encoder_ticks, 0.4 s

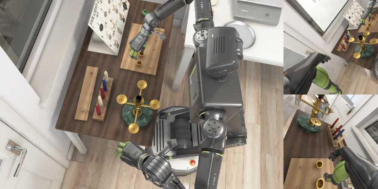R joints 64 94 -86 125 93 -36 -24, 344 -319 112, 1 0 -100, 69 73 1, 48, tips 15 16 124, 23 78 125, 6 79 125, -10 40 66, -21 39 60. L joints 72 78 -28 114 108 -95 1, 360 323 400, 0 0 -100, -76 64 0, 96, tips 15 12 123, 21 -106 124, 4 -106 125, -13 -107 122, -28 -104 102. Torso joints 402. Base. Camera 382 533 1448, -4 -41 -91, -100 -1 5
2779,3122,1071,3468,3111,1643,1780,48,15,16,124,23,78,125,6,79,125,-10,40,66,-21,39,60,2869,2939,1734,3347,3273,969,2055,96,15,12,123,21,-106,124,4,-106,125,-13,-107,122,-28,-104,102,402,0,0,2048

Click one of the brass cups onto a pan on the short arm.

2735,3161,1015,3397,3249,1714,1562,48,15,16,124,23,79,125,6,79,125,-10,40,66,-21,39,59,2869,2939,1734,3347,3273,969,2055,96,15,12,123,21,-106,124,4,-106,125,-13,-107,122,-28,-104,102,402,0,0,2048
